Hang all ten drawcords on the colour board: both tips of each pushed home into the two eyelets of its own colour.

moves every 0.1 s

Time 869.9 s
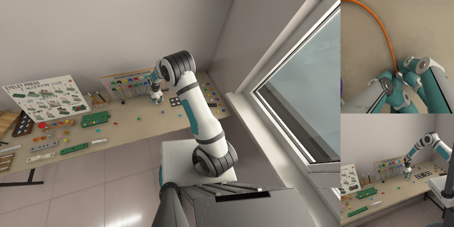C561 R470703393499600499438499421024t500528600i516495647m511512646r490512647l484495647e507567332

hold
R501489499
R502477499501501500500
R502465499501503500500
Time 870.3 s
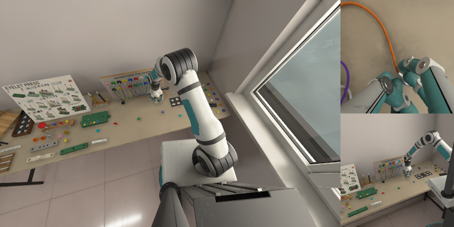C561 R471697393499600500438499422025t500528600i516495647m511513646r490513647l484495647e508564330

R502457497500507501500
R502453497499514501500
R502455496499522501500
R502458496500526501500
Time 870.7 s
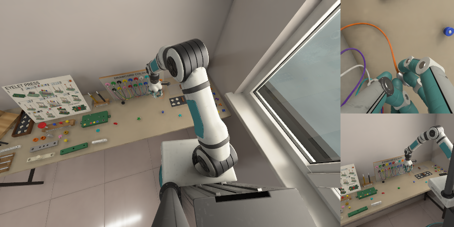C561 R471677392497600500420498440025t500528600i516495647m511513646r490513647l484495647e512553323

R502459495500527501500
R501460494500528501500
R500461495500528501500
R501462496499528501500
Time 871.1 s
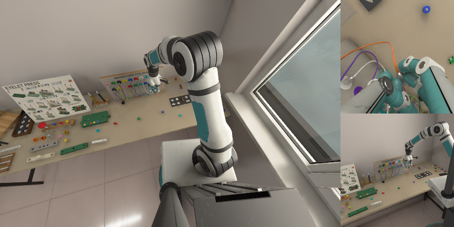C561 R471660390496600502402497478025t500528600i516495647m511513646r490513647l484495647e517544315

R501463497500528501500
R501464499500528502500
R502465502500528502500
R506470508500528502500
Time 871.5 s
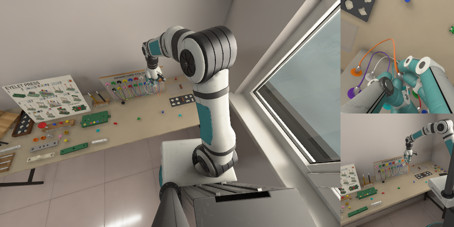C561 R471645391495600504402494521025t500528600i516495647m511513646r490513647l484495647e520539309

R508475515499529502500
R509484523499528502500
R507491527499528502500
R502492524500529502500
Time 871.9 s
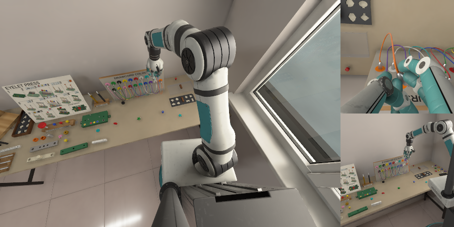C561 R474639401494600505421492561025t500528600i516495647m511513646r490513647l484495647e522541312

R496490518501529502500
R491489512501528501500
R489489509501527500500
R489490507501524500500
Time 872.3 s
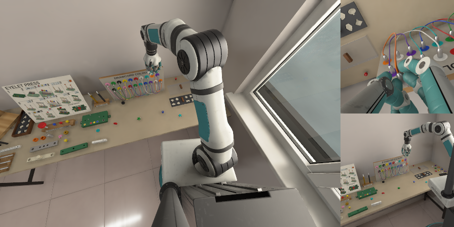C561 R470635407496600508452490587025t500528600i516495647m511513646r490513647l484495647e519543315

R491491506501521500500
R493493504501516500500
R495495502501510500500
R498497500500505500500
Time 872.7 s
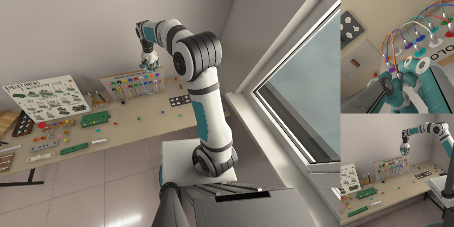C561 R466632409498599510472490595025t500528600i516495647m511513646r490513647l484495647e517545316

hold
hold
hold
hold
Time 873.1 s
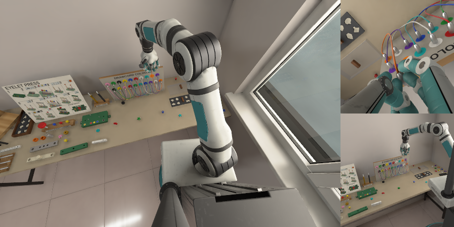C561 R466632409498600510472490596025t500528600i516495647m511513646r490513647l484495647e517545317

hold
hold
R499500509499500500500
R496503518497500500500
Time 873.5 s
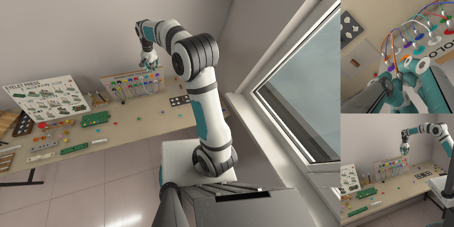C561 R465632412498600509472491596025t500528600i516495647m511513646r490513647l484495647e516547319

R495508521496500500500
R496510518496500499500
R498509510
R500508502
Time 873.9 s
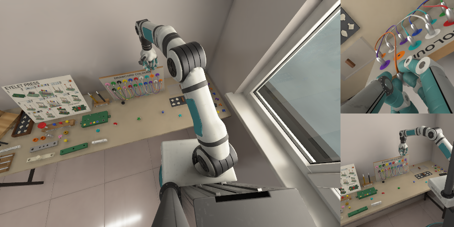C561 R464637418499600504472496596025t500528600i516495647m511513646r490513647l484495647e513557327

hold
R502500499
hold
R501500499
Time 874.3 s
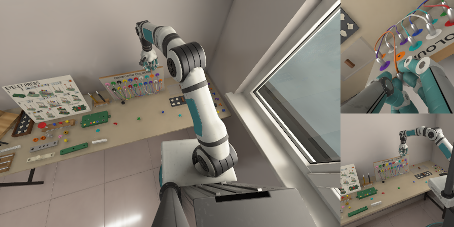C561 R464638418499600504472496596025t500528600i516495647m511513646r490513647l484495647e512557327

hold
hold
R501499498
hold
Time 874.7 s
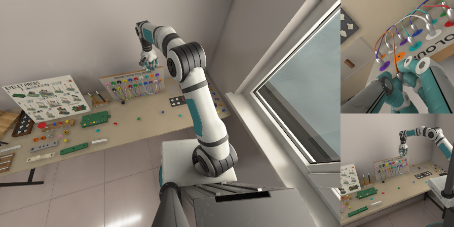C561 R464638418499600504472496596025t500528600i516495647m511513646r490513647l484495647e512557327

R501499498
hold
hold
hold
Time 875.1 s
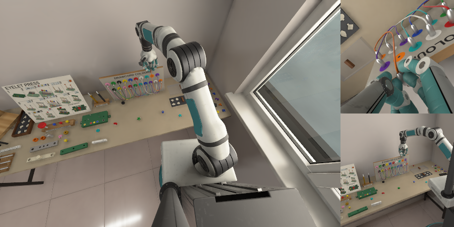C561 R464638418499600504472496596025t500528600i516495647m511513646r490513647l484495647e512557327

hold
Rm506508500r494508500
hold
Rm506508499r494508499
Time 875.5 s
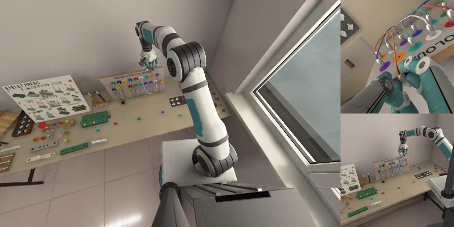C561 R464638418499600504472496596034t500528600i516495647m515519646r486519646l484495647e512557327

Rm505507500r495507500
Rm501502500r498502500
Rm499500501r500500501
hold
hold
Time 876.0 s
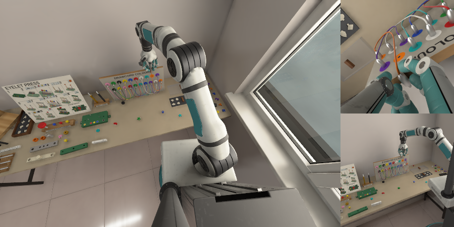C561 R464638418499600504472496596039t500528600i516495647m516522646r484522647l484495647e512557327

Rr501499500
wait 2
R501499499503500501500
R501500498506501502500
R501500497509501503500
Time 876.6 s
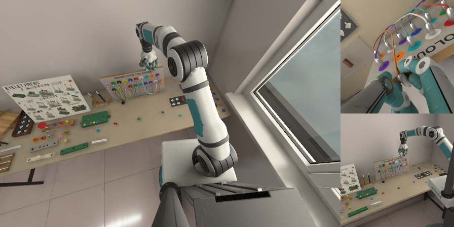C561 R464638418498600508473491596038t500528600i516495647m516521646r484521647l484495647e513554325

R502500497510500503500
R501500498510500503500
R501501498509501502500
R501501498509501502500
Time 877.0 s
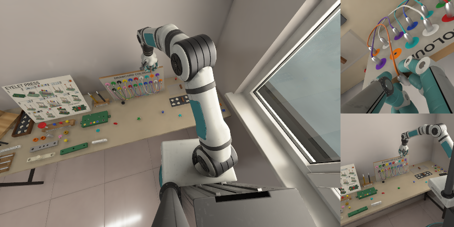C561 R463639418494597522474477594038t500528600i516495647m516521646r484521647l484495647e515548319

R501501498508500502500
hold
R501499499501500501500
R501499500
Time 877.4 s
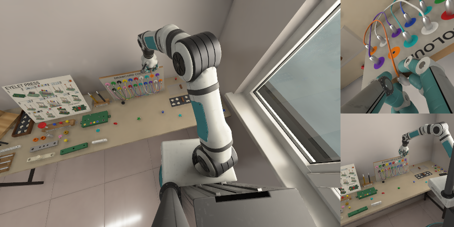C561 R463640418492595529475470592038t500528600i516495647m516521646r484521647l484495647e516545316

hold
hold
hold
Ri485505493m496495500r504495500l515505493
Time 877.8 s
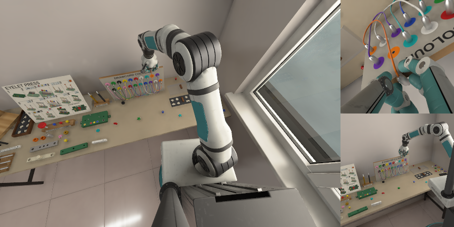C561 R463640418492595529475470592038t500528600i516495647m516521646r484521647l484495647e517545316

hold
Ri485505493l515505493
Ri490503495l510503495
Rm497497500r502498499l510502494
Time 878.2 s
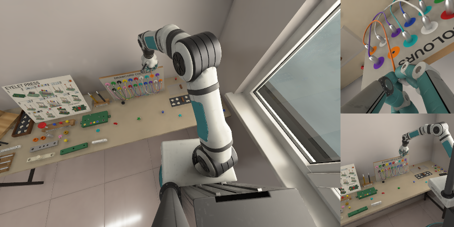C561 R463640418492595529475470592032t500528600i507499644m513517647r487517647l493499644e517545316

Rm496497499r503497498l511502493
Rm495496499r504496497l518503487
Rm495496498r505496497l519502486
Ri488502492m494496497r505496497l519501486
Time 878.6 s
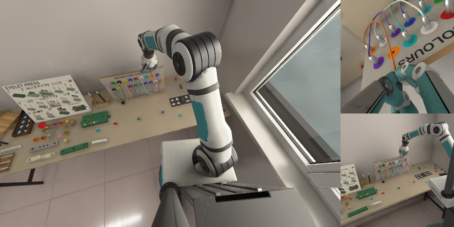C561 R463640418492595529475470592030t500528600i507499644m512516648r488516646l494499644e517545316

Ri482503487m494497496l519501486
hold
Rm500501499r500502501l505502497
Rm501502500r500503502
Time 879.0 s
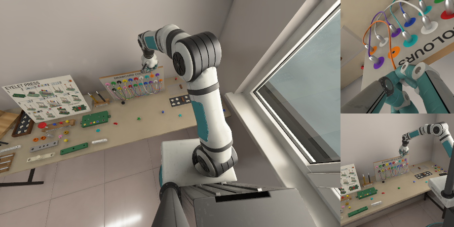C561 R463640418492595529475470592029t500528600i507499644m512516646r488515646l497499642e517545316

Rm501503500r501504502
R501497498m500502501r502503501
R502492495501500500500m499500501r503500500
R505490487504500501500m498498501r503497498
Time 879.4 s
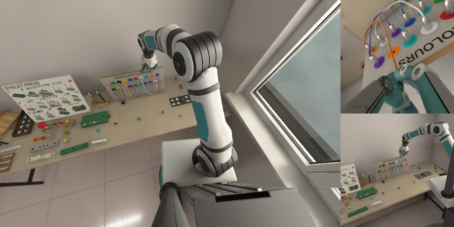C561 R463638417492595530475469592033t500528600i504500642m513519647r489520648l493500644e517544315

R508491476507499502500m499498500r501496498
R510499469509499502500r499498499
R510511469509499503500
R508523478507499502500
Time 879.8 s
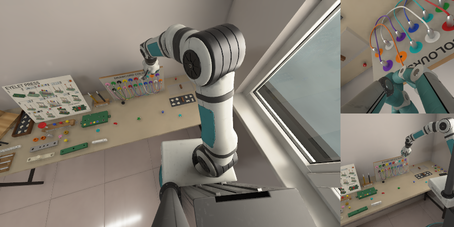C561 R467639407488590541475457587029t500528600i501501640m512517647r489516647l491500645e522536304

R504531492504500501500r499500500
R500534501
R500532503
R500524504
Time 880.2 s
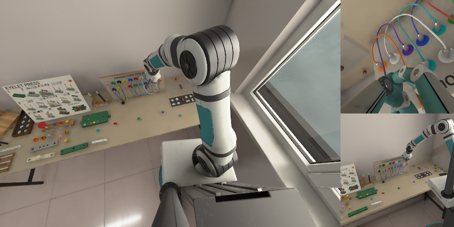C561 R467653405487589544476454585030t500528600i501501640m512517647r488516647l491500645e520538307

R499513508
R499505508
R500501504
hold
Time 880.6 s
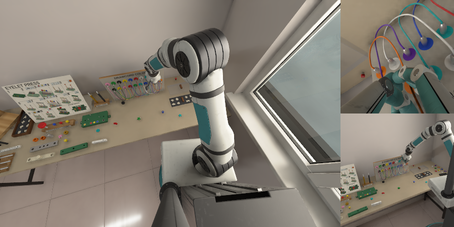C561 R467657408487589544476454585030t500528600i501501640m512517647r488516647l491500645e518541311

hold
R501499499i507496506m504505499r496505500l496496501
Ri514494507l494495502
Rm503504500
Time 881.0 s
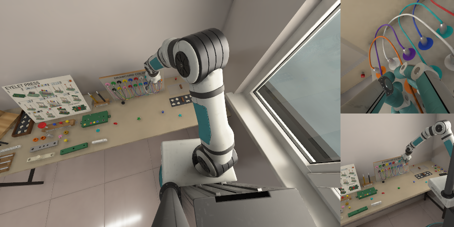C561 R466657408487589544476454585036t500528600i509497645m515520646r485520647l487496646e518541311

Rl496498501
hold
Ri502499500
hold
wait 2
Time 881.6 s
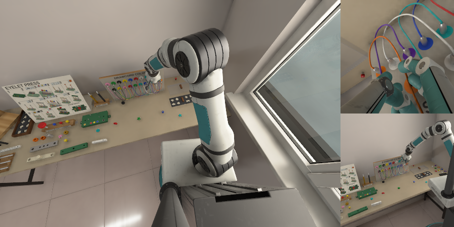C561 R466657408487589544476454585038t500528600i515495646m515521647r484521647l485495647e518541311

R503491491
R505481485499500500500
R504467492493500498500
R500459505486500497500
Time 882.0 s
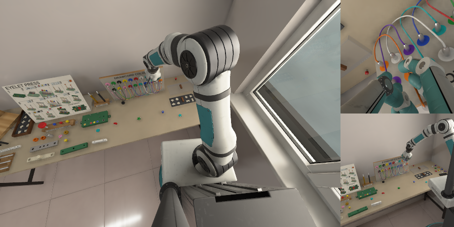C561 R467647405489592538475461588038t500528600i515495646m515521647r484521647l484495647e520538307

R495457515483500496500
R492461519483500496500
R490469520485500496500
R489477521487500496500
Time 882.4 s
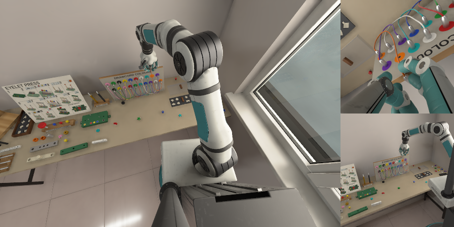C561 R463632413495599515473484595038t500528600i515495646m515521647r484521647l484495647e517544315

R491484519489500496500
R496488516492500497500
R500492510495500499500
R501496504
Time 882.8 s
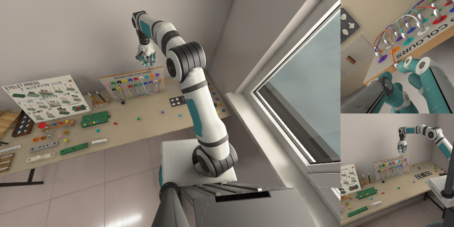C561 R462628419498600504473496596038t500528600i515495646m515521647r484521647l484495647e512557326

hold
R501499498500500500500
hold
hold
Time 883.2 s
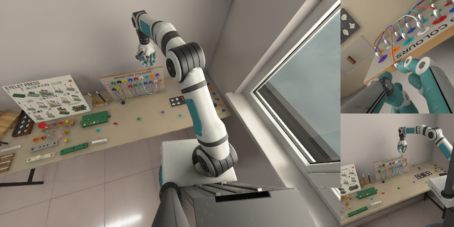C561 R461628419499600504473496596038t500528600i515495646m515521647r484521647l484495647e512557327

R503506500
R505513501500499500500
R505517500
R503516500
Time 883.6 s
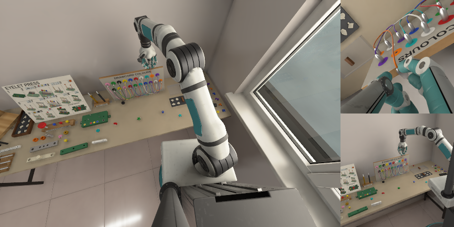C561 R463634419499600503472496596038t500528600i515495646m515521647r484521647l484495647e512558328

R502513499
R502510499
hold
hold
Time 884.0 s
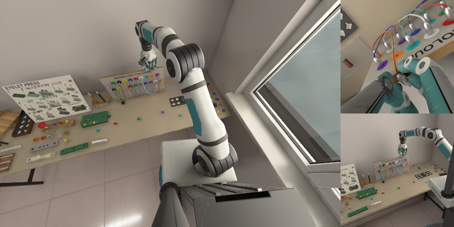C561 R463638419499600503472496596038t500528600i515495646m515521647r484521647l484495647e512559328

R501499499
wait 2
R501499498
hold
R501499498
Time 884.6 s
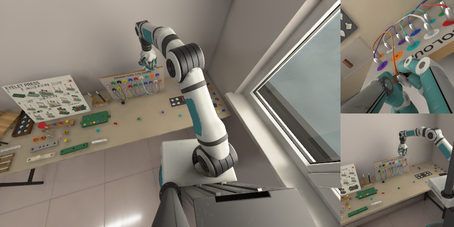C561 R463638419499600504472496596038t500528600i515495646m515521647r484521647l484495647e512558328

hold
hold
Rm494492500r506492500
hold
hold
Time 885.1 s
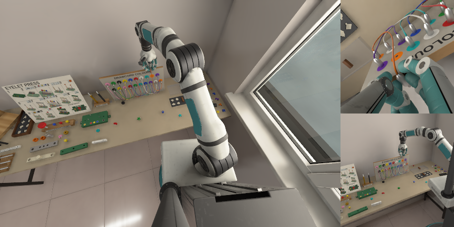C561 R463638419499600504472496596029t500528600i515495646m512516648r487516648l484495647e512558328

Rm495494498r505494499
Rm493493497r508493497
Rm491493496r511493496
Rm489494495r512495495
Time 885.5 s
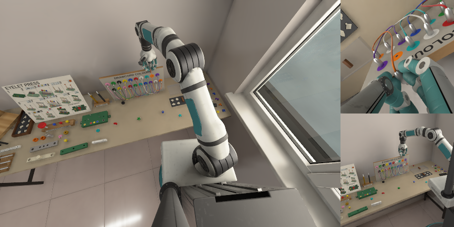C561 R463638419499600504472496596023t500528600i515495646m512510647r489510647l484495647e512558328

Rm487497495r513498495
Rm485500494r514501494
hold
hold
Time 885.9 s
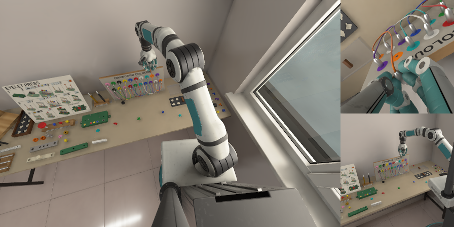C561 R463638419499600504472496596023t500528600i515495646m511511646r489511646l484495647e512558328

hold
hold
R503498498
R504497497
R504498498
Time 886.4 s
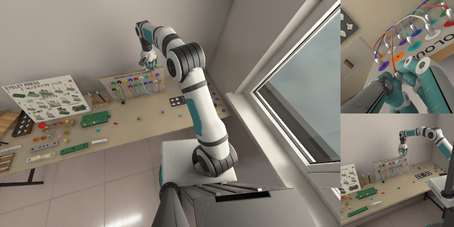C561 R463638419499600504472496596024t500528600i515495646m511512647r489512646l484495647e512558328

hold
R501499499
hold
hold
hold
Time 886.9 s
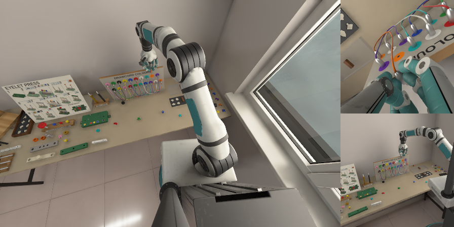C561 R463638419499600504472496596024t500528600i515495646m511512647r489512646l484495647e512558328

Rm506508500r494508500
hold
Rm506508499r494508499
Rm506508500r494508500
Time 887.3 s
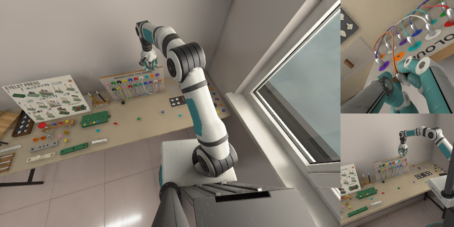C561 R463638419499600504472496596036t500528600i515495646m516519646r484519645l484495647e512558328

Rm502504500r498504500
Rm499501501r501501501
hold
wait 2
Rm499500500
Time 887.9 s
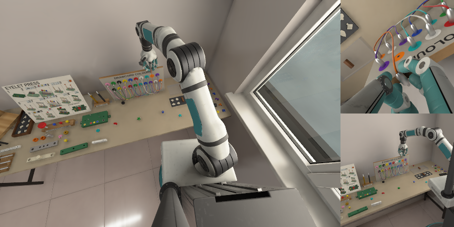C561 R463638419499600504472496596039t500528600i515495646m516522647r484522646l484495647e512558328

Rm499500500
hold
R502500498503500500500
R502500497506501501500
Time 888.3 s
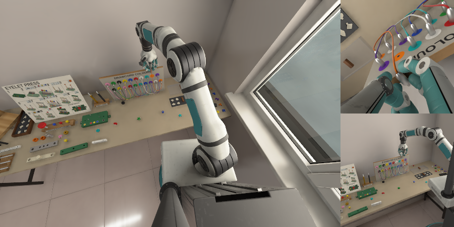C561 R464638418499600505472495596038t500528600i515495646m516522647r484522646l484495647e512557327

R501500496508501502500
R501500496510500503500
R502501496510500503500
R502501497510501503500
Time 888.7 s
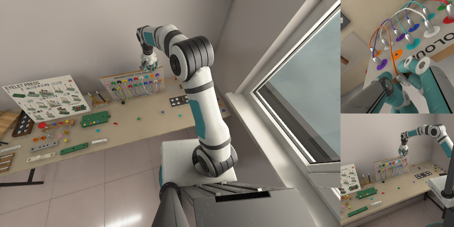C561 R464639418495598519473481594038t500528600i515495646m516522647r484522646l484495647e515549320

R501501498509501502500
R501501498507501502500
R501500498504500501500
hold
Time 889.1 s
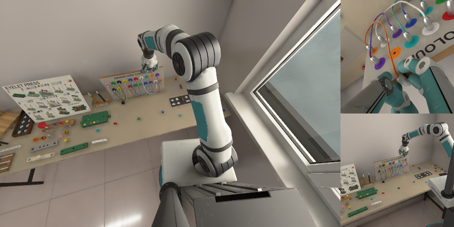C561 R463640418493595529475470592038t500528600i515495646m516522647r484522646l484495647e516545316

hold
R502499499
hold
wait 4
Ri485505493m496495500r504495500l515505493
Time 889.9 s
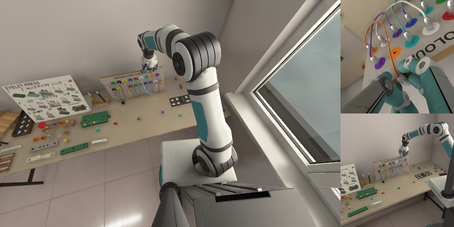C561 R464640418493595529475470592038t500528600i515495646m516522647r484522646l484495647e516545316

hold
Ri486505493l515505493
R502499499i490503495m497496499l514504492
Rm496494499r503497500l516503491
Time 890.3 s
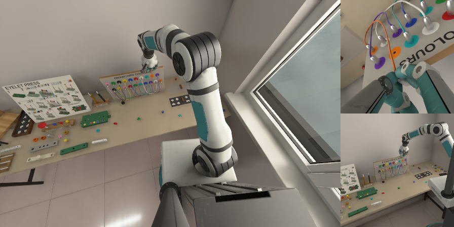C561 R464640418493595529475470592032t500528600i508499644m513518647r487518647l493499644e516545316

Ri487502492m495493497r504496499l515503490
Ri482502488m494492497r505495499
Ri481501486m494492495r505495498
Rm493493495r505496497
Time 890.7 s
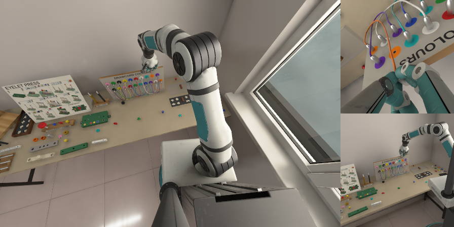C561 R464640418492595529475470592029t500528600i507499644m512515647r488516648l493499644e517545316

Ri482501487m493496495r506496496
R501500499m499505501r500501499
Rm499510503r500501499
Rm499513503r500501498
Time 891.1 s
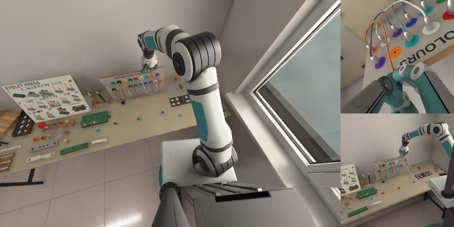C561 R464640418493595529475470592030t500528600i503499641m512515646r487517647l492501644e516545316

Rm499513503r502501498
R502497497501500501500m499508502r504500499
R503491492502500501500m499500500r505499500
R506489483505500501500m499491498r506498501
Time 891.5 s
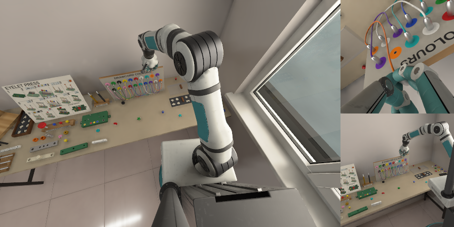C561 R464639416492595530475469592036t500528600i503499641m512526649r488518646l492501644e517544314

R510493469510499502500m499492498r505496501
R511507466511499503500r503495501
R507525476508499503500m499497499r500495499
R503538491504499501500r497495497
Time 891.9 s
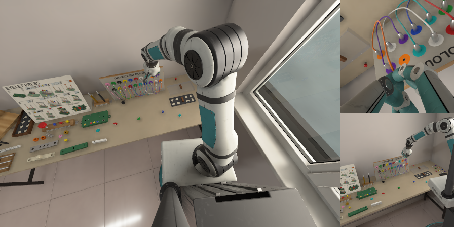C561 R467642406488590543475456586029t500528600i503499641m511518647r491515648l492501644e522536304

R501541500r494500498
R500533504r497501499
R499520508r500502500
R498508509
